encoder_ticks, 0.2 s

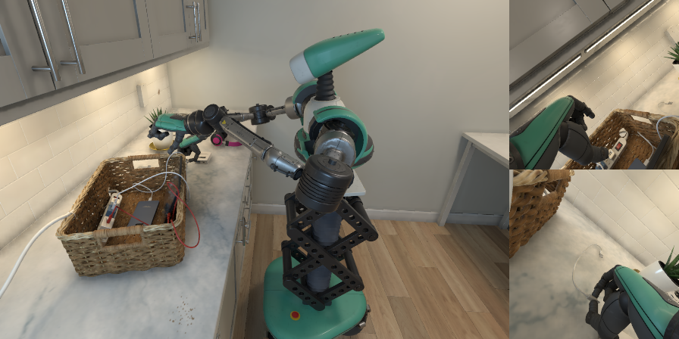R joints 71 33 -67 101 35 -82 62, 576 -77 944, 5 0 -100, 100 -3 5, 0, tips 17 35 106, 19 53 108, 6 45 63, -10 43 56, -22 42 51. L joints 114 79 -93 124 55 -40 48, 555 229 1164, 55 -15 -82, -79 23 -57, 39, tips 15 -11 126, 14 -86 127, 6 -44 74, -10 -40 66, -22 -39 59. Torso joints 258. Base. Camera 236 1007 1494, 4 -88 -47, -100 -5 1
2855,2428,1284,3195,2448,1112,2753,0,17,35,106,19,53,108,6,45,63,-10,43,56,-22,42,51,3345,2952,990,3454,2673,1588,2590,39,15,-11,126,14,-86,127,6,-44,74,-10,-40,66,-22,-39,59,258,0,0,2048

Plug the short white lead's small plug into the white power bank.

2855,2428,1284,3195,2448,1113,2753,0,18,41,104,20,47,104,6,45,63,-10,43,56,-22,42,51,3345,2952,990,3453,2673,1588,2590,71,15,11,123,15,-106,123,6,-44,74,-10,-40,66,-21,-39,59,258,0,0,2048
